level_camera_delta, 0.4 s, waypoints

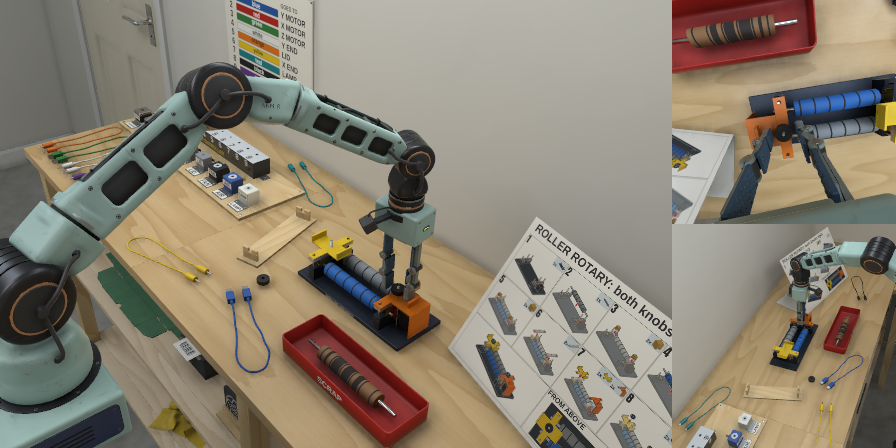R 138 792 974, 0 100 0, -73 0 68, 40. Base. Camera 888, 1 56 83, 100 -2 0

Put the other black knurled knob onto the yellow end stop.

R466467514499453500503 B500500500
